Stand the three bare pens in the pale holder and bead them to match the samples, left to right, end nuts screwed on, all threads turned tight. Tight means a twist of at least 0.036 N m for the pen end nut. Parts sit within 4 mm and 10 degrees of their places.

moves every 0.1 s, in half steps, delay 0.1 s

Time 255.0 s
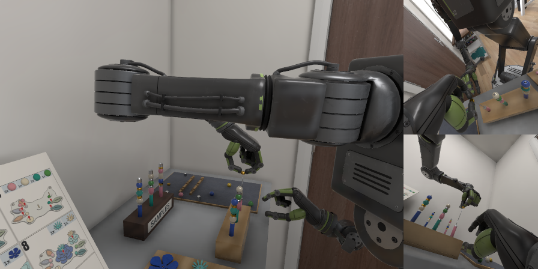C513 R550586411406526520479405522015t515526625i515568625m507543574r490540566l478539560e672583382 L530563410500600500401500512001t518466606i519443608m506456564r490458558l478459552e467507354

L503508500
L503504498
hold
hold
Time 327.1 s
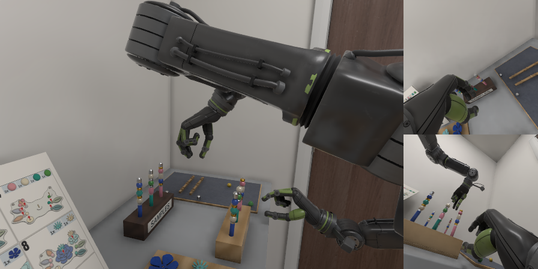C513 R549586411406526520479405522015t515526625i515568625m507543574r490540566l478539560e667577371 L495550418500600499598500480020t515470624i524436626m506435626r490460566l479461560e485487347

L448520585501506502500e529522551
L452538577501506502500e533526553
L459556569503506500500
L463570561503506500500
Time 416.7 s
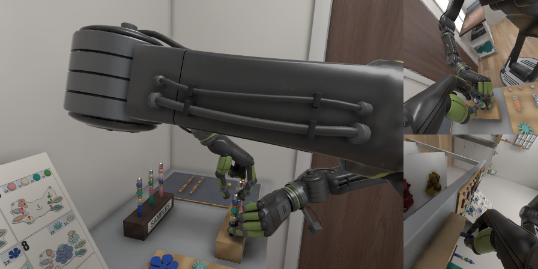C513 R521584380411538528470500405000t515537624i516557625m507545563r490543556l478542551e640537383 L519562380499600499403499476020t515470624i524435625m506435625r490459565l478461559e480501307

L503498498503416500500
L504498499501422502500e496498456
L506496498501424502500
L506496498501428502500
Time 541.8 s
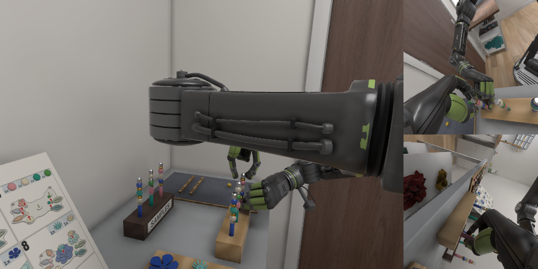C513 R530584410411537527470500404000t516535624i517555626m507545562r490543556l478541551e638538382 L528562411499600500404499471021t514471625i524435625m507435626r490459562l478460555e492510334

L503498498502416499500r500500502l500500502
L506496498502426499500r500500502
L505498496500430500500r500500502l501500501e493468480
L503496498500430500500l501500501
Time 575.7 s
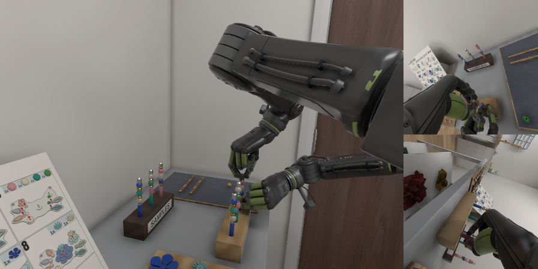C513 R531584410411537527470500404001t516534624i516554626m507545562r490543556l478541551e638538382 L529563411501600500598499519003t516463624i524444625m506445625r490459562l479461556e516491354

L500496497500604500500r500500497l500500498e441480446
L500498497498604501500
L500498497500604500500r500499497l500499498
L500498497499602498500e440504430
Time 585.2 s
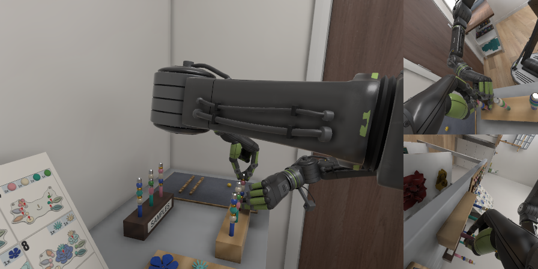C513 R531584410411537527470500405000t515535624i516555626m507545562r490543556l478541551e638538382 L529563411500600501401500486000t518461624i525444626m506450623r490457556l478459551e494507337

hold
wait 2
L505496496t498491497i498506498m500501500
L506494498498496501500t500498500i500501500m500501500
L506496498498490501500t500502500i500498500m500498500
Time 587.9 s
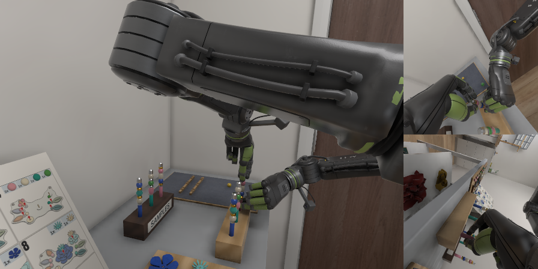C513 R531584410411537527470500404000t515535624i516555626m507545562r490543556l478541551e638538382 L529563410500600500470500404008t515465624i524443626m506443625r490460566l478461560e487492323

Lt499500500i499506500m500503500
Lt500496499i499503499m500502499
Lt501488496i498504497m500504497r500500498l501500498
Lt502483494i498505497m500506496r500500497
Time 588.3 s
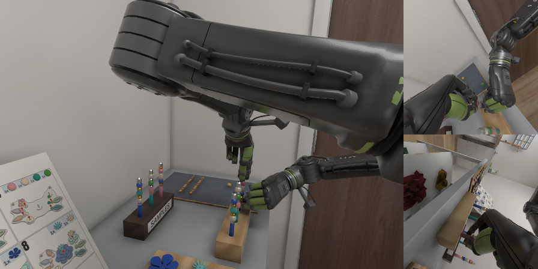C513 R531584410411537527470500404000t515535624i516555626m507545562r490543556l478541551e638538382 L529563410500600500470500404005t515465625i524446626m506445626r490460566l478461560e487492323

Lt501488496i499504498m500505498l501500497
L503496498501504502500i499505498r500500497l501500497
L503496498500522500500i499506498m500506498r500500497
L503498498500542500500m500506497r500500497l500500498
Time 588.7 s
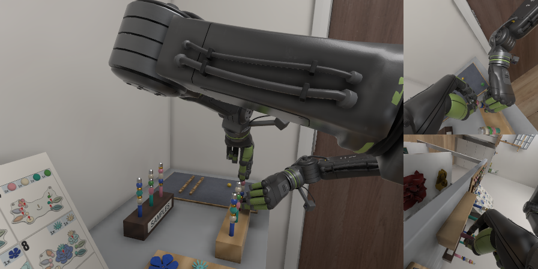C513 R531584410411537527470500404000t515535624i516555626m507545562r490543556l478541551e638538382 L529563410500600501469500405003t515463624i524445625m506444625r490460563l479461557e487492323

L503498498500550500500r500500497l500500498
L503496498499548498500t501489496m499505497l500500498
L503496498499546498500t500488496r500499497l500499498
L504496499500546500500i498507497l500499498
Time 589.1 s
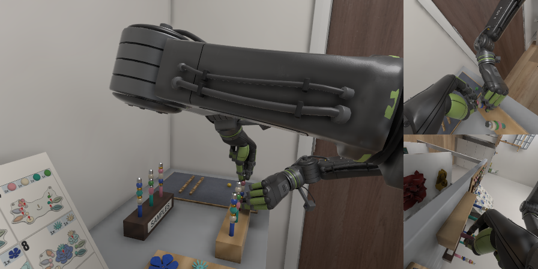C513 R531584410411537527470500404000t515535624i516555626m507545562r490543556l478541551e638538382 L529563410500600500437500423002t517463624i524445626m506446625r490460559l479461554e486498324

L504496499500546500500t498489496
L504496499500544500500t499489496r499499499l500499499e513516525
L503496498500544500500
L503496498500544500500t498487495i498507497m500505497r500499499l500499499
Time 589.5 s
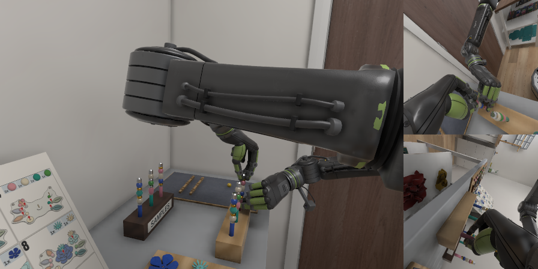C513 R531584410411537528470500405000t515535624i516555626m507545562r490543556l478541551e638538382 L529563410500600500415500448001t519461624i524445625m505447624r490459557l478459552e488503328

L504496499500546500500i498508497r500499499l500499499
L504496499500546500500t498486495
L504496499500544500500t497486495r500499499e529502541
L503496498500494500500m501503499
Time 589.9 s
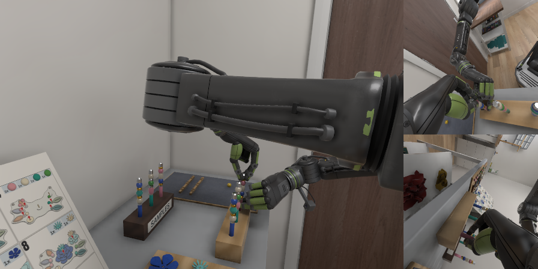C513 R531584410411537528470500405000t515535624i516555626m507545562r490543556l478541551e638538382 L529563410500600501402501480000t520461623i524445625m505448623r490458556l478458551e492506335

hold
hold
hold
hold
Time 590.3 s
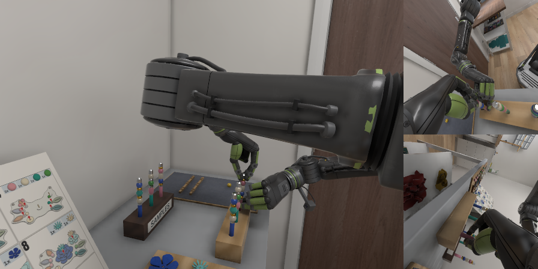C513 R531584410411537528470500405000t515535624i516555626m507545562r490543556l478541551e638538382 L529563410501600501404501473000t520461624i524445625m506448624r490457556l478458551e492505334

L506496498501524502500
L506496498500544500500
L507496500498544501500t495487495
L506496498498536501500
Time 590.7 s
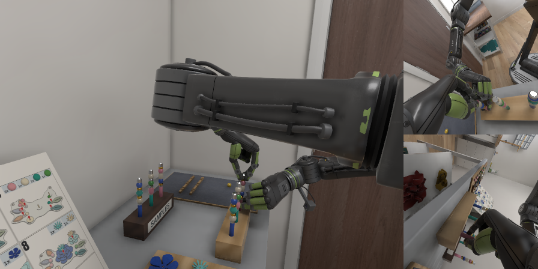C513 R531584410411537528470500405000t515535624i516555626m507545562r490543556l478541551e638538382 L529563410501600501400501493000t521461624i524445625m506449623r490457556l478458551e495506338

L505496496500532500500
L505496496500532500500t493486494m500500499
L506496498501536502500
L506496498500540503500
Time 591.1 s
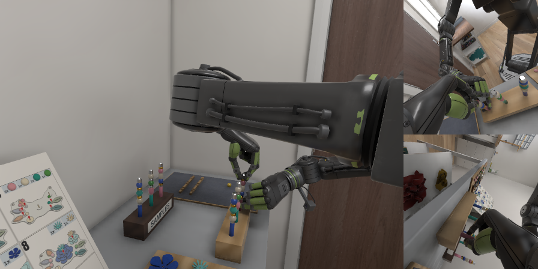C513 R531584410411537528470500405000t515535624i516555626m507545562r490543556l478541551e638538382 L529563410501600501402501518000t521461624i524444626m506450623r490457556l478458551e500508344

L506494498498526501500
hold
hold
L502496496
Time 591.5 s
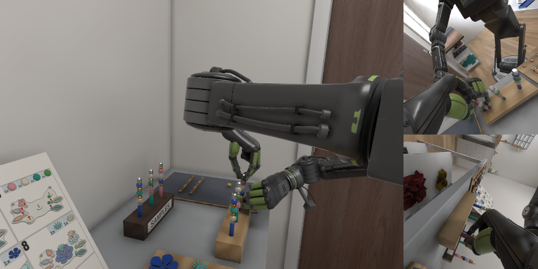C513 R531584410411537527470500405000t515535624i516555626m507545562r490543556l478541551e638538382 L529563411501600500406501533000t518462624i524444626m506449623r490457556l478458551e505508349

hold
Lt498486495i498511496m500500501
hold
L503498498500500500500
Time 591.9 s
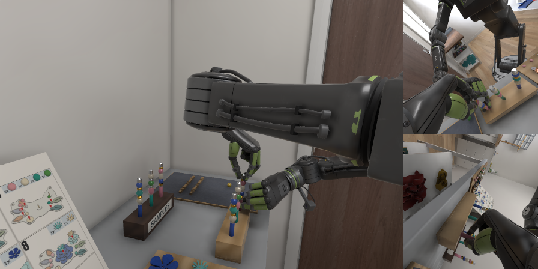C513 R531584410411537528470500405000t515535624i516555626m507545562r490543556l478541551e638538382 L529563411501600500406501533000t517461624i525444626m506449624r490457556l478458551e505508349

Lt499485494i497510496
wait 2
Lt500486495
L505496496501498502500t500493498i499505498
L506496495500496503500t500501500i501500500
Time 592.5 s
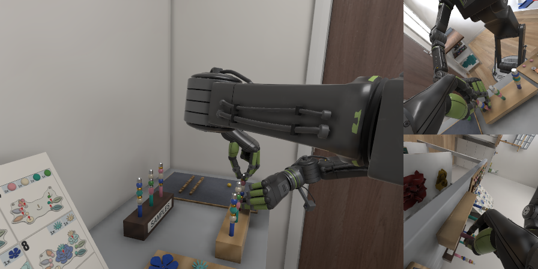C513 R531584410411537528470500405000t515535624i516555626m507545562r490543556l478541551e638538382 L529563411501600500406501533000t517461623i524444626m506449624r490457556l478458551e505509349

L505496496500492503500t499502500i500498500m500497500
L503496498501486502500t499503499i500495500m500495500
L503498498501472502500t498507500i501491500m500488501r500501502l500501502
L502498496501456502500t498508500i499493500m500488501r500501504l500501503
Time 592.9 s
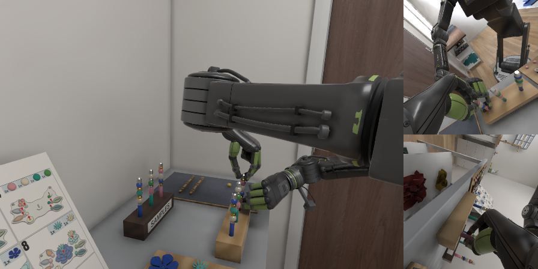C513 R531584410411537527470500404000t515535624i516555626m507545562r490543556l478541551e638538382 L529562411501600501404500527006t518465624i525442626m506447624r490457556l478458551e504508347

L501498494501430502500t498507500i499496500m500492501r500503505l501502506e449492443
L501498494500406500500t499501500r500501506l500501504
L502498496500398500500
L503498498503400500500r500499503l500500502e461470437
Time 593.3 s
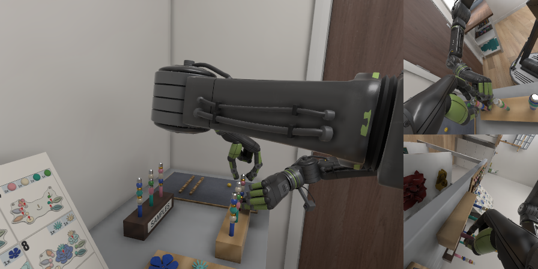C513 R531584410411537527470500404000t515535624i516555626m507545562r490543556l478541551e638538382 L529563410500600500403500477022t515473624i524435626m506436625r490460561l478460556e493507335

L503496498503412500500m501500500r500500502e477456455
L503496498502426499500r500500502
L503498498501432502500l501500501
L503498498501440502500r500500501e504464495
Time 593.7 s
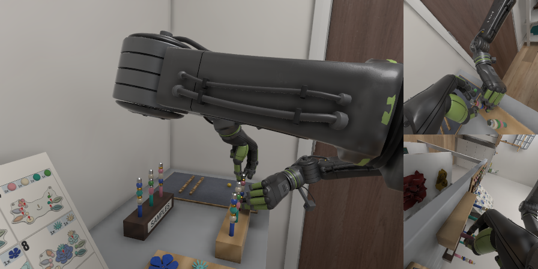C513 R531584410411537528470500404000t515535624i516555626m507545562r490543556l478541551e638538382 L529562410500600500437500422021t515471624i524435626m506436625r490460565l478460558e487499324

L503496498502450499500l500500501
L503496498502466499500l500501501
R503496498
L502498499
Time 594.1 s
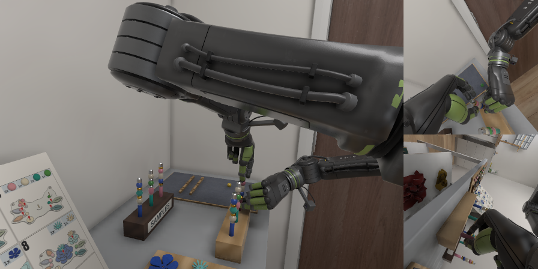C513 R531584410411537527470500404000t515535624i516555626m507545562r490543556l478541551e638538382 L530562410500600501469501405021t515471624i524435626m507436625r490460566l478460559e487493323

hold
Lt500499501i500503500m500502501
L500496497t500496501i500506500m500504501
L499496496t500496500m500505500
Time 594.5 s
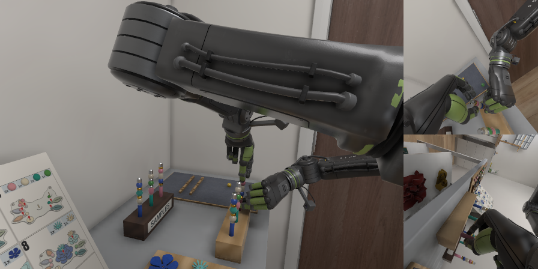C513 R531584410411537527470500404000t515535624i516555626m507545562r490543556l478541551e638538382 L529563410500600501470501404020t515471624i524436626m507436625r490460566l479461559e487493323

L499498496t499494500i500506500m500506500
L500498497t499494500i500506500m500506500
Li500506500m500506500
Lt500494499i499502499m500506499
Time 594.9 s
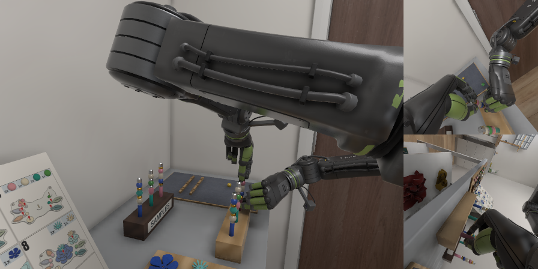C513 R531584410411537527470500404000t515535624i516555626m507545562r490543556l478541551e638538382 L529562410500600501470501405008t515465625i524443626m507443626r490460566l479461559e487493322

Lt501494498i499504498m500502498
Lt501488495i498506497m499504497r500500498l500499498
Lt501486495i498508497m499505497r500500497l501500497
Lt501487496l501499497
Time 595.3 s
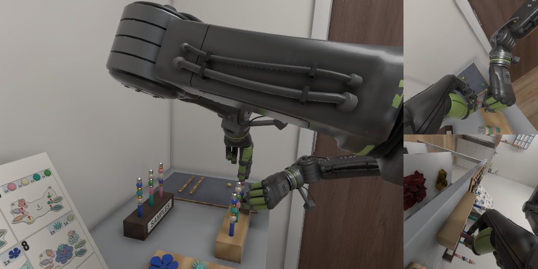C513 R531583410411537527470500404000t515535624i516555626m507545562r490543556l478541551e638538382 L529563410500600501470501405004t515463625i524444626m507445625r490460565l478461559e487493322

Lr500500497l501499498
L503498498498516501500r500500497l501500498
L503498498498538501500t501489496l500500498
L503498498500548500500r500500497l500500498
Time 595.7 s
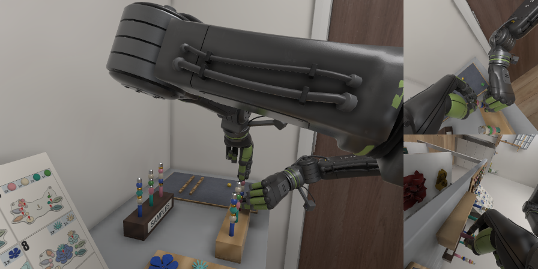C513 R531583410411537528470500404000t515535624i516555626m507545562r490543556l478541551e638538382 L529563410500600501466500406003t515462624i524444626m506445625r490460561l479460556e487494322

L503496498502548499500e501524512
L503496498500546500500t500488496i498509497r500499497l500499498
L504496499500546500500
L503498498500546500500
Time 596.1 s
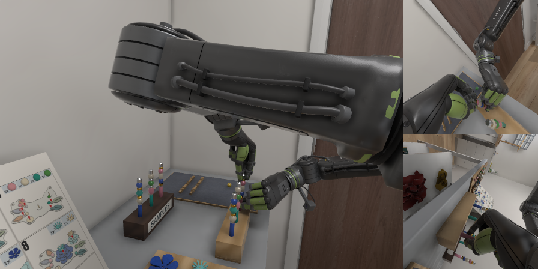C513 R531583410411537528470500405000t515535624i516555626m507545562r490543556l478541551e638538382 L529562410500600501436500423002t516462624i524443626m506447624r491459559l479460553e486498324

L503496498500546500500t501489496i498508497r499499499l500499499
L503496498500546500500
L504496499500544500500
L504496499500544500500t499489496i498509497r500499499l500500499e521512536
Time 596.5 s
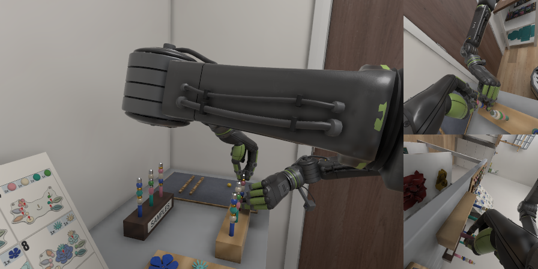C513 R531583410411537527470500404000t515535624i516555626m507545562r490543556l478541551e638538382 L528563410500600501414500450000t516461624i524443626m506449624r490458557l478458552e488504328

L503496498500546500500t499488496i498510497
L503496498500546500500t498486495i498511496r500499499
L504496499500544500500t499484494i497512496m500502499
L504496499500534500500i497512495e527502534
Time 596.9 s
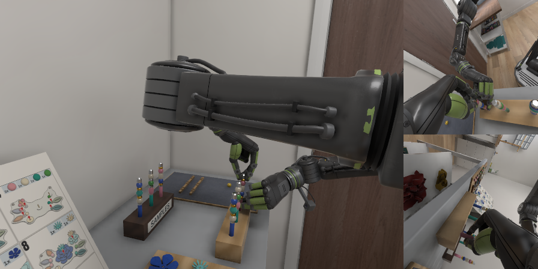C513 R531583410411537528470500404000t515535624i516555626m507545562r490543556l478541551e638538382 L528563410501600501402501481000t517461624i524443626m506449623r490457556l478458551e493506336

L502498496500488500500t498485494
hold
hold
hold
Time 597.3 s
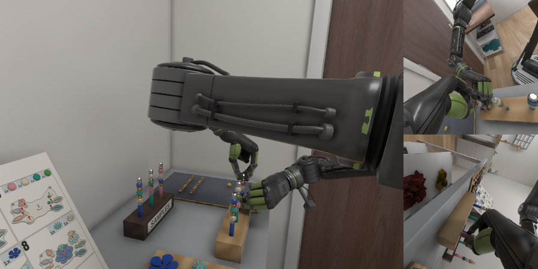C513 R531583410411537528470500405000t515536624i516555626m507545562r490543556l478541551e638538382 L528563410501600501401501485000t517461624i524443626m506450623r490457556l478458551e494506336

hold
L506496501501522502500
L506494501501544502500
L506494501500544500500t497485494
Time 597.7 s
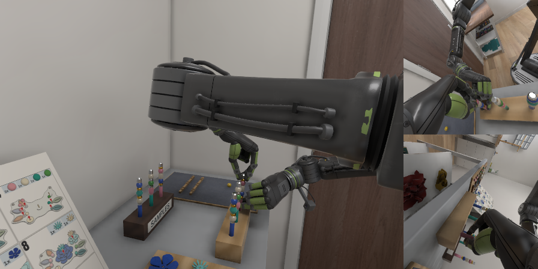C513 R531583410411537528470500405000t515536624i516555626m507545562r490543556l478541551e638538382 L528563410501600501400501491000t517461624i524443626m506450623r490457556l478458551e495506338

L504496499500536500500
L505494496500530500500
L504494495500530500500
L503494498501538502500
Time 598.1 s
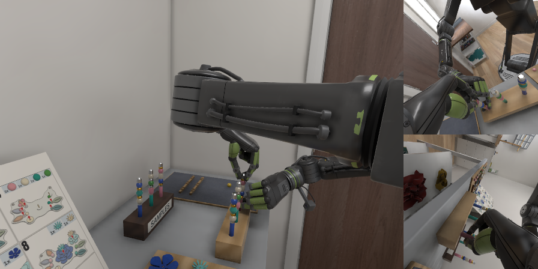C513 R531583410411537528470500405000t515536624i516555626m507545562r490543556l478541551e638538382 L529563410501600501402501519000t518461624i524443626m506450623r490457556l478458551e501508345

L504494499501540502500t499485494i498511496m500503498
L506494498500526500500
hold
hold
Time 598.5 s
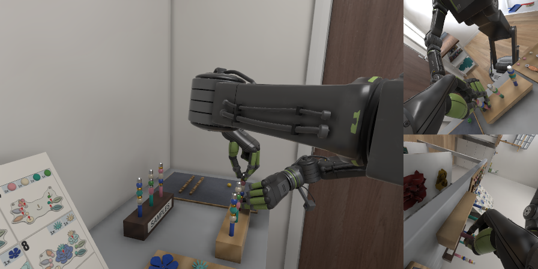C513 R531583410411537527470500404000t515536624i516555626m507545562r490543556l478541551e638538382 L528563410501600501410501543000t516460624i525443626m506451623r490457556l478458551e507509351

L504496495t502485494i497511496m500501500
hold
L503496498
hold
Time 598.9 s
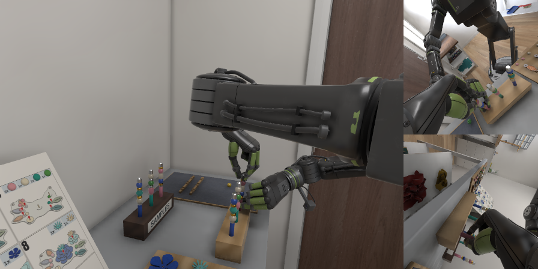C513 R531583410411537528470500404000t515536624i516555626m507545562r490543556l478541551e638538382 L528563410501600501410501543000t517460624i525444626m506451623r490457556l478458551e507509351

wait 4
Rt502521492i505475488 Lt502486495
Rt501510497i502487496 Lt501493498i498505499m500500499
Rt500499500i500501500 Lt500501500i500499500m500499500
Rt500498500i500502500 Lt500502500i500498500m500497500
